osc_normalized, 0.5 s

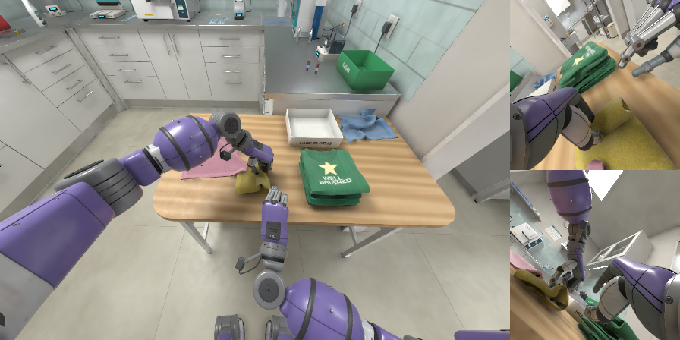R 410 -63 869, 87 -28 -41, 45 8 89, 16, tips 15 25 124, 15 69 125, 6 44 74, -10 40 66. L 531 -20 828, 0 2 -100, -5 100 2, 3, tips 16 -34 123, 16 -59 124, 7 -45 63, -10 -43 56. Base. Head 0 52. Camera 161 0 1308, 62 0 -78, 0 -100 0

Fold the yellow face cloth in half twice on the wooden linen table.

[0.000, 0.000, 0.000, 0.000, 0.000, 0.000, 0.65, 0.000, 0.000, 0.000, 0.000, 0.000, 0.000, 0.000, 0.000, 0.000, 0.000, 0.000, 0.000, -0.002, 0.034, 0.003, 0.000, 0.000, 0.000, 1.00, 0.000, -0.009, 0.004, 0.003, 0.011, -0.004, 0.000, 0.000, 0.000, 0.000, 0.000, 0.000, 0.000, 0.000, 0.000, 0.000, 0.000]
